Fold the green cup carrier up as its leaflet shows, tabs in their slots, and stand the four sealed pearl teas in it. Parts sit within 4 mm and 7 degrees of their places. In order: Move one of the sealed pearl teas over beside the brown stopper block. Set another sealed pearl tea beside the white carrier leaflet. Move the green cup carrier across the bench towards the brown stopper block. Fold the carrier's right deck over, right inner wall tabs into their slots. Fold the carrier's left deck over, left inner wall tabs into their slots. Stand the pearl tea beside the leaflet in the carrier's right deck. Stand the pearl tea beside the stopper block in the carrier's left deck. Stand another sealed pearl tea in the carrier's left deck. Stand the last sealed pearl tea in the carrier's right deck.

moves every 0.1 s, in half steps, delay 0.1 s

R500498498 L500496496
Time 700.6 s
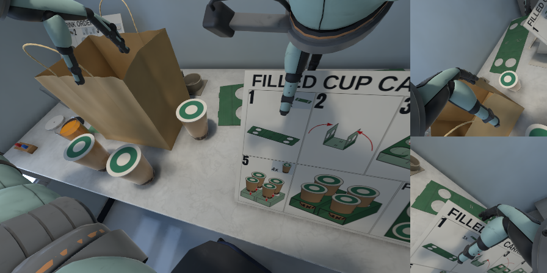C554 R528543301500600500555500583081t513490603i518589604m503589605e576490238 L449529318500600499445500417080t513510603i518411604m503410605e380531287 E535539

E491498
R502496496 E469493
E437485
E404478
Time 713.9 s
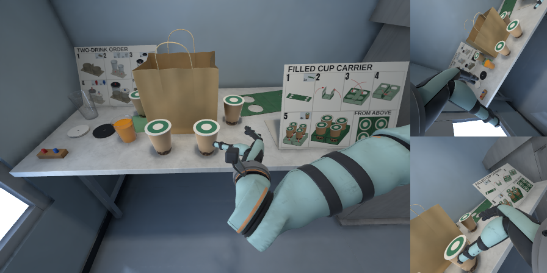C542 R517565325450523584586500551081t513490603i518589604m503590605e585531282 L403520280482598501483497402080t513510603i518411604m503410605e368526220 E504522

L476536531499518528500e495522510
L474538533500522530500e497520510
L476540535500524534500e497520512
L478544537498526536500e497522516
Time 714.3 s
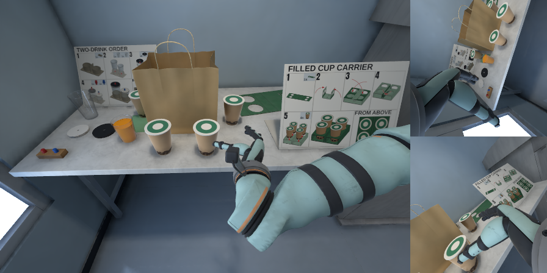C542 R517565325450523584586500551081t513490603i518589604m503590605e585531282 L396529288462592504470491405080t513510603i518411604m503410605e367530222 E504522

L480546541496530538500e497524518
L482548543496532540500e499526522
L488546547496536542500e499528526
L494548548494540544500e502526530
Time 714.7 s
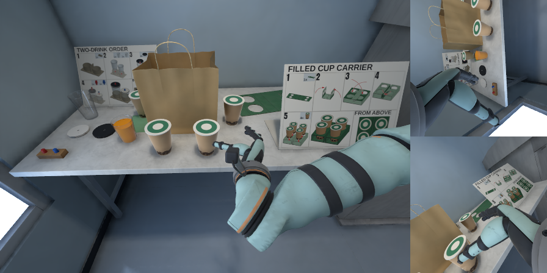C542 R517565325450523584586500551081t513490603i518589604m503590605e585531282 L390539297439578511454476414080t513510603i518411604m503410605e367536226 E504522

L500546548492544548500e504522532
L507544550493546550500e504522532
L517542553493550552500e506520536
L525540553493552554500e508518538
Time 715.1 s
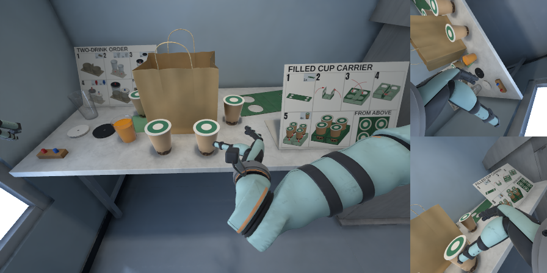C542 R517565325450523584586500551081t513490603i518589604m503590605e585531282 L389550310421554529442451434080t513510603i518411604m503410605e367541232 E504522

L535536552493556556500e510518542
L543530552493558558500e510516544
Re500504500 L551524549495558562500e514512543
Re502502500 L557516547497558566500e516508541
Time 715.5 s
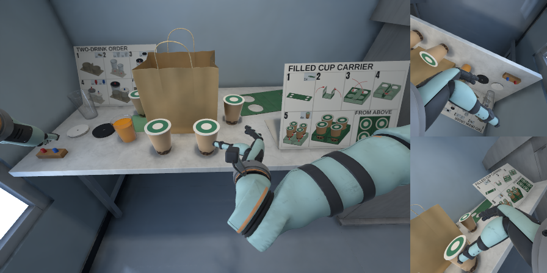C542 R517565324450523584586500551081t513490603i518589604m503590605e585531282 L395557323423524559448423463080t513510603i518411604m503410605e369544240 E504522

L560508545498560568500e518500541
L562504541500558570500e518494537
L562496537502556572500e518486533
L562492529502554574500e516486529
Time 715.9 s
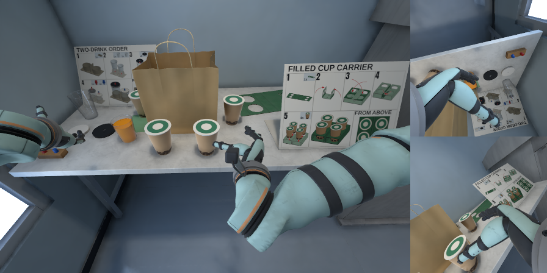C542 R517565325450523584586500551081t513490603i518589604m503590605e585532282 L408560336451493587483403483080t513510603i518411604m503410605e372544249 E504522

L559496523504550574500e517484527
L559494519506548574500e517478523
L557492511506546574500e515474519
L552500503506542572500e513480517
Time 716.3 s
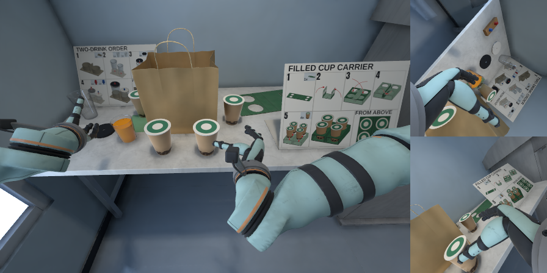C542 R517565325450523584586500551081t513490603i518589604m503590605e585532282 L422558343497478597532407480080t513510603i518411604m503410605e375539254 E504522

L550502499506538570500e511480515
Re500498500 L546502498505536566500e511476511
L540504492505532562500e512474507
L534508490507530560500e506480504
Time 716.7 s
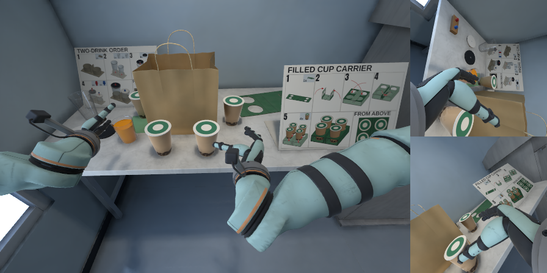C542 R517566325450523584586500551081t513490603i518589604m503590605e585532282 L434559344536485592567435463080t513510603i518411604m503410605e377534257 E504522

L529506488507526556500e506484504
L525508487507524550500e508480504
L521508487506522546500e508484504
L515506487506518540500e506486502
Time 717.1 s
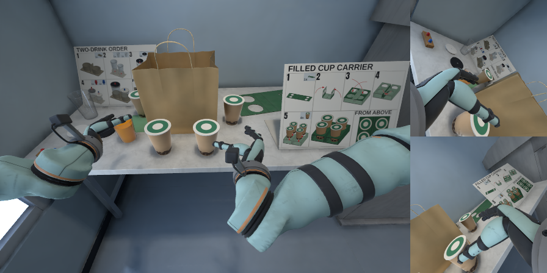C542 R517565325450523584586500551081t513490603i518589604m503590605e585531282 L441562342557502582578468446080t513510603i518411604m503410605e378529258 E504522

L513506487506516534500e506486502
L511506489504514530500e504492502
R502498498 L508506492503510524500e502496502
L506502492503508518500e504492502
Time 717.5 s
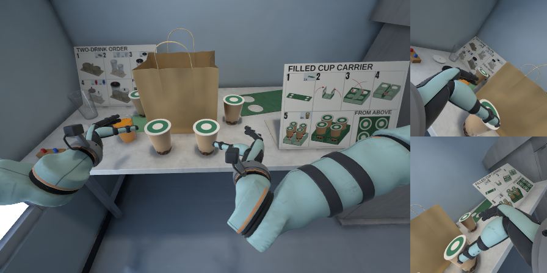C542 R517565325450523584586500551081t513490603i518589604m503590605e585531282 L445565340564517575576491436080t513510603i518411604m503410605e379526257 E504522

L506500494503506512500e504494504
L504498496502502506500
hold
hold
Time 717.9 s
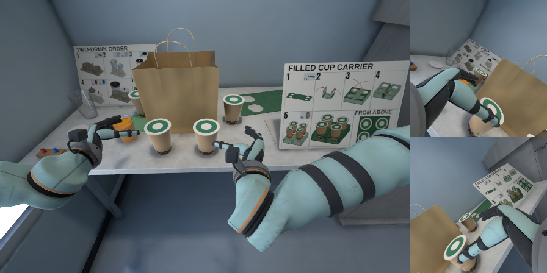C542 R517565325450523584586500551081t513490603i518589604m503590605e585531282 L445566339566522572574500433080t513510603i518411604m503410605e379525257 E504522

hold
hold
L502494496
L502492496
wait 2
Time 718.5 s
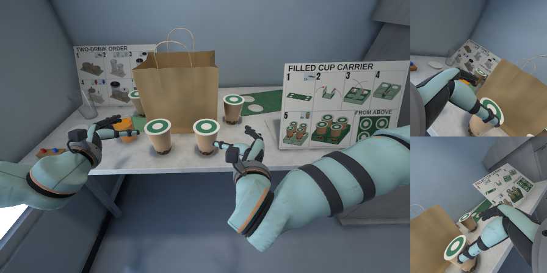C542 R517565325450523584586500551081t513490603i518589604m503590605e585531282 L445565338565522572574500433080t513510603i518411604m503410605e379525256 E504522

hold
R502516502 L502516502
R502540506 L502538506
R501566514500500502500 L503566514498500502500
R501584518 L503584520
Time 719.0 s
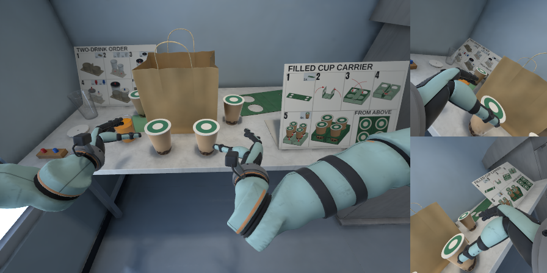C542 R517570326450523584586500551081t513490603i518589604m503590605e585534283 L445569339566522572574500433080t513510603i518411604m503410605e380526259 E504522

R503574514 L503574516
R502550508 L502550508
R500522500 L502522500
R502504498
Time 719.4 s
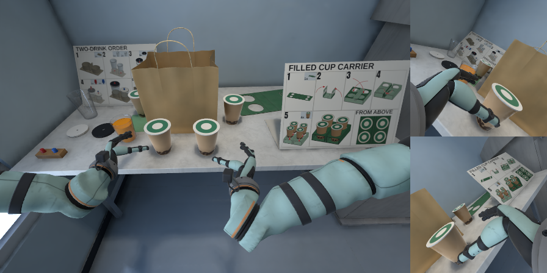C542 R517585329450522584586500551081t513490603i518589604m503590605e582544284 L446585342566523572574500433080t513510603i518411604m503410605e384533267 E504522

hold
hold
hold
hold
hold
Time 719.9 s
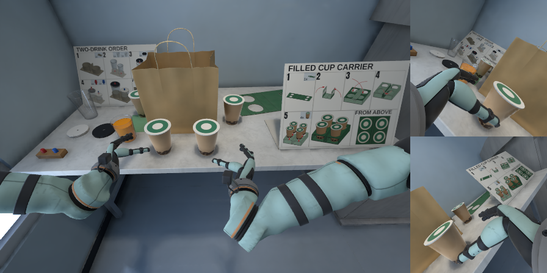C542 R517586329450522584586500551081t513490603i518589604m503590605e582545284 L446586343565523572574500433080t513510603i518411604m503410605e384534268 E504522

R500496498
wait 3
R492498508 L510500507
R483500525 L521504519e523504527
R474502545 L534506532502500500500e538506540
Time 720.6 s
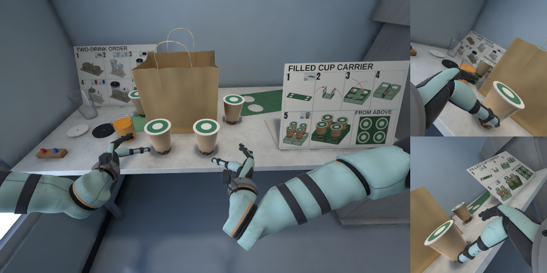C542 R516586331450522584586500551081t513490603i518589604m503590605e581545285 L446587344565523572574500433080t513510603i518411604m503410605e385534269 E504522

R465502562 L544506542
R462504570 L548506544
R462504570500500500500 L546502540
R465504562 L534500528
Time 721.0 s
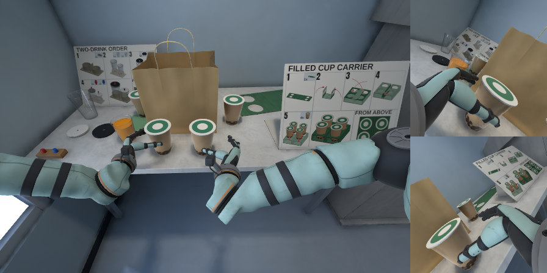C542 R508588343450522584586500551081t513490603i518589604m503590605e571544287 L455589353566522572574500433080t513510603i518411604m503410605e393536278 E504522

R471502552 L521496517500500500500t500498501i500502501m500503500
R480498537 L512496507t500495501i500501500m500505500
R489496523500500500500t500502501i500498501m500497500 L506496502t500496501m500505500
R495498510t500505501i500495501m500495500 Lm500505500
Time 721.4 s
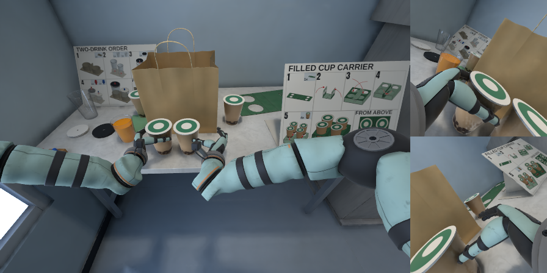C542 R501589355450522584586500551081t513489603i518589604m503590605e562545288 L460589358566522572574500433080t513508604i518412604m503413605e398537282 E504522

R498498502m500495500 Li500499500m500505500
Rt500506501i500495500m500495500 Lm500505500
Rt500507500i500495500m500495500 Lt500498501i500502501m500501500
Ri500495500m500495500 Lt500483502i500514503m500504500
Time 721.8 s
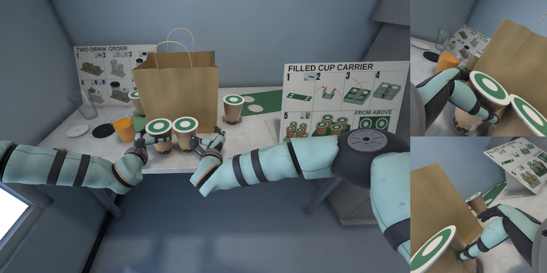C542 R500589357450522584586500551077t512494604i518583605m503584605e561545288 L460589358566522572574500433080t513507604i518410604m504418605e398537282 E504522

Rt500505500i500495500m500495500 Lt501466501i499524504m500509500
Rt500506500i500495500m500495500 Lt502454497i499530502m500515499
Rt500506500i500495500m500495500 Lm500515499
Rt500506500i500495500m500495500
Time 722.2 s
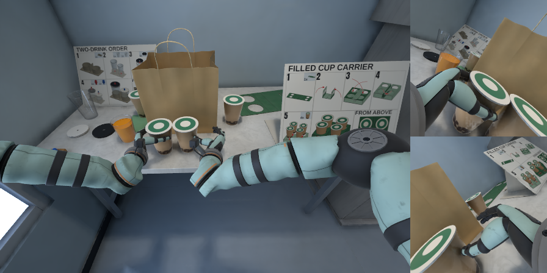C542 R500589357450522584586500551064t512501604i518577605m504578605e561545288 L460589358566522572574500433072t513503605i517416606m503419605e398537282 E504522

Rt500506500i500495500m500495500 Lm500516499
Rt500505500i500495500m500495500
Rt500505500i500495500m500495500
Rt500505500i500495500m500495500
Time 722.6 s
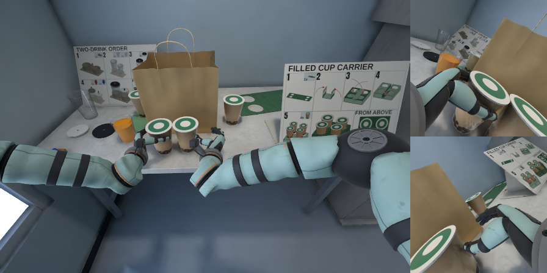C542 R500589357450522584586500551050t512508604i518570605m504572605e561545288 L460589358566522572574500433071t512502605i517417606m503419605e398537282 E504522

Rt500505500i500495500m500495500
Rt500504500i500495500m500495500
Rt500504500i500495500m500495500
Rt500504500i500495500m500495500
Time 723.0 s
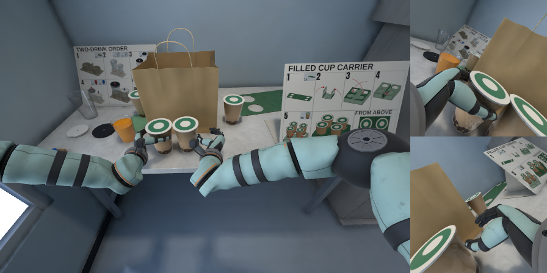C542 R500589357450522584586500551039t512514604i517564605m504566605e561545288 L460589358566522572574500433071t512502605i517417606m503419605e398537282 E504522

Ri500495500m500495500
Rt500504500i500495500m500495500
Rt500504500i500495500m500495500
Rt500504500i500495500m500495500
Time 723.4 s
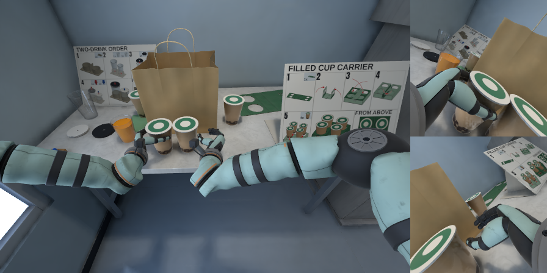C542 R500589357450522584586500551029t512517604i517558605m504559605e561545288 L460589358566522572574500433071t512502605i517417606m503419605e398537282 E504522

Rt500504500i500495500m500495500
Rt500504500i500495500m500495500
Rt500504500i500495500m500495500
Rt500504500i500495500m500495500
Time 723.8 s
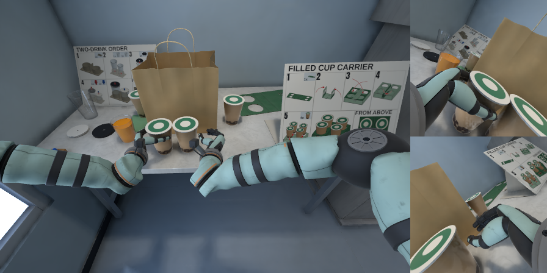C542 R500589357450522584586500551018t513522604i517552605m504553605e561545288 L460589358566522572574500433071t512502605i517417606m503419605e398537282 E504522

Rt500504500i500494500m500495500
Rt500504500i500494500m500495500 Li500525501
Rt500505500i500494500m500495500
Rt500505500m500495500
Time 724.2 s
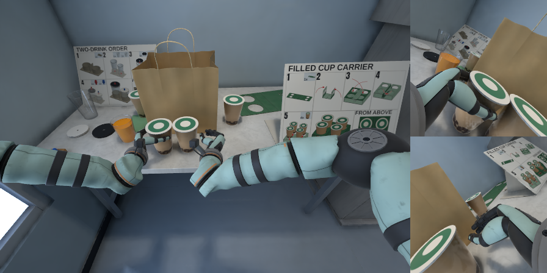C542 R500589357450522584586500551007t513527604i517546606m504547605e561545288 L460589358566522572574500433071t512502605i517417605m503419605e398537282 E504522

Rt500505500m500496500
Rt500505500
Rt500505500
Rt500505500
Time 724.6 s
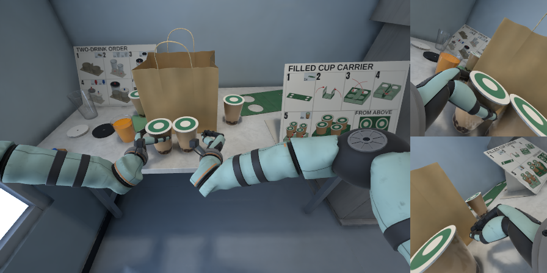C542 R500589357450522584586500551000t513532605i517542606m504542606e561545288 L460589358566522572574500433071t513502605i517417605m503419605e398537282 E504522

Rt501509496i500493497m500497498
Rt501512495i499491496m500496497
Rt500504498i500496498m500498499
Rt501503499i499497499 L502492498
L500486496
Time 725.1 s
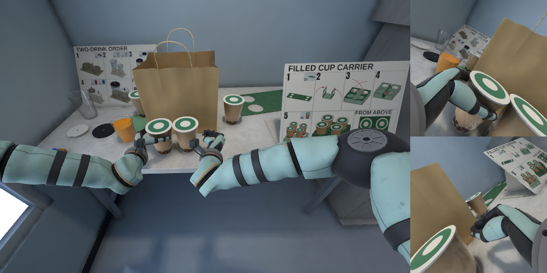C542 R500589357450522584586500551000t512535604i518542605m504541604e561545288 L460589358566522572574500433071t513502605i517417605m503419605e398537282 E504522

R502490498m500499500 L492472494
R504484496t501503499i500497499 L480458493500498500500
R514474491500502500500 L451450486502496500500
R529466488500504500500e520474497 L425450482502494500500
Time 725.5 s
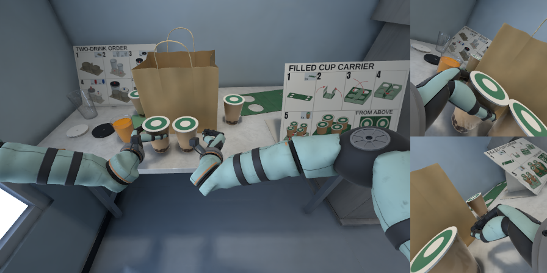C542 R500588357450522584586500551000t512535604i518542605m504541605e561544288 L457585357565523572574500433071t511502605i517417605m503418605e396534279 E504522

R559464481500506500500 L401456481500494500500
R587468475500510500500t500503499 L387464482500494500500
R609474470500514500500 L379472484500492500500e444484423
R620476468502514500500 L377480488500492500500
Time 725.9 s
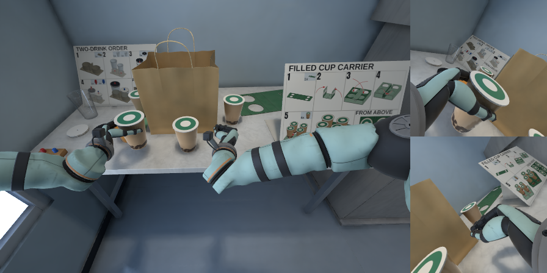C542 R513581354454523586588500547000t512535604i518542605m504541605e572538286 L437576353562522575577500437071t511502605i517417605m503418605e383529264 E504522

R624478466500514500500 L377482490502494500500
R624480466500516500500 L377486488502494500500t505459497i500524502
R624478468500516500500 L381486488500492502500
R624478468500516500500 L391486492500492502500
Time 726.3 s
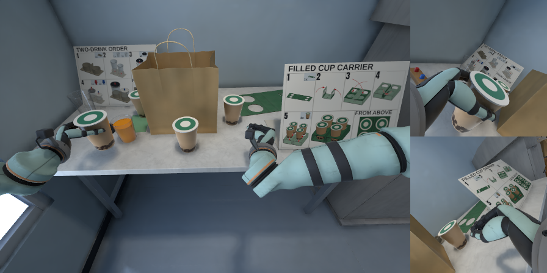C542 R539577349464523590593500537000t512534604i518542605m504541605e592533279 L409574350558522578580500440071t510502605i517417605m503418605e373528246 E504522

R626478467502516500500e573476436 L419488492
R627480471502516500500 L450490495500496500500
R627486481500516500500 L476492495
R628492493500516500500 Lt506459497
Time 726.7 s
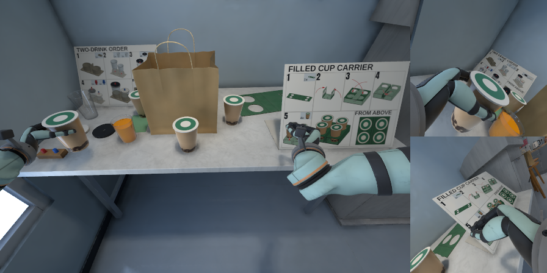C542 R567573344474522594596500527000t512534604i518542605m504541605e610528265 L391573349555523580582500443072t511502605i517416605m503418605e371529238 E504522

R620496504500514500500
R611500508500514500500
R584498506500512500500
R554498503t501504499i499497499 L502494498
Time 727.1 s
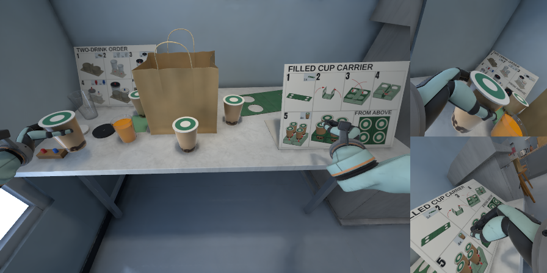C542 R593572346484522596599500516000t512534604i518542605m504541605e619528254 L389573348555523581583500444072t512502605i517416605m503419605e370529237 E504522

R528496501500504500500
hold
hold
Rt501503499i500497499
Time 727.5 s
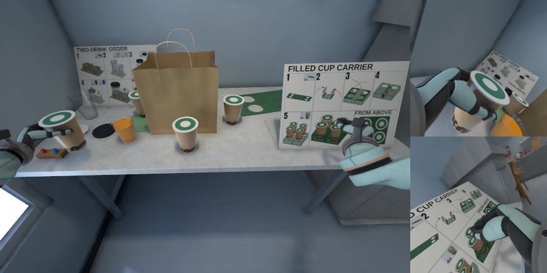C542 R601572347487522597599500513000t512535604i517542606m504541605e620528251 L389573348555523581583500444072t512502605i517416605m503419605e371529237 E504522

R498498496i500498499m500500499
R490500497500498500500t500491502i501509502m499511503e493496512 L502502496502502500500
R476500495500496500500t500470502i501526503m499528504 L502514496
R456502494500494500500t500457499i501542500m500543501 L500530498502500498500
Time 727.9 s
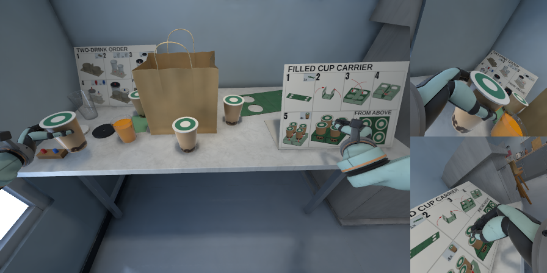C542 R599573347486522597599500514004t512531605i518547607m503547607e620527252 L389574348555522580582500443072t512502605i517416605m503419605e370529238 E504522

R440506493500494500500t501464497i499534498 L498542498504500498500
R427508492500492502500i499523495 L498546498504500498500
R423508490500490500500m501510497 L500546496504500498500
R421506490502490500500 L502536496
